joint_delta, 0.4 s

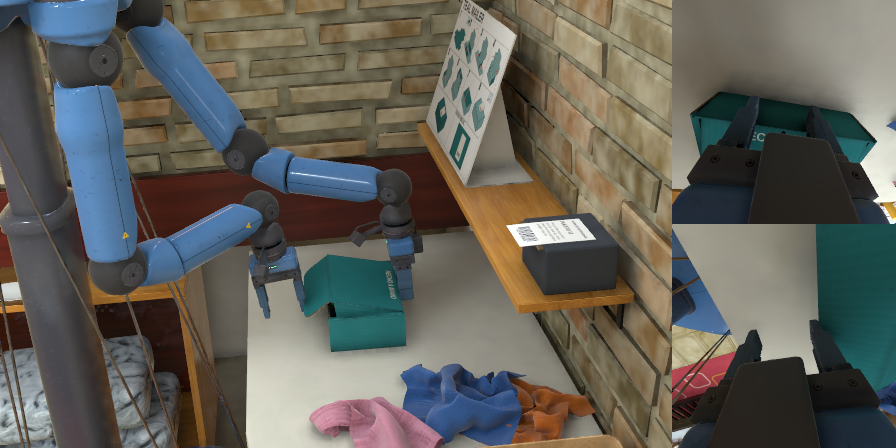R joints -43 -7 103 -5 -90 -48, 336 -4 60, 14 0 -99, 99 1 14, 65. L joints -20 29 57 -1 -82 21, 587 37 69, 7 0 -100, 1 -100 0, 64. Torso joints 745. Base. Camera 445 -1567 946, 0 91 -41, 100 -3 -6

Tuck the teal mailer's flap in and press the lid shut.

R545548505503456451501 L499497502502496500500 B500500500
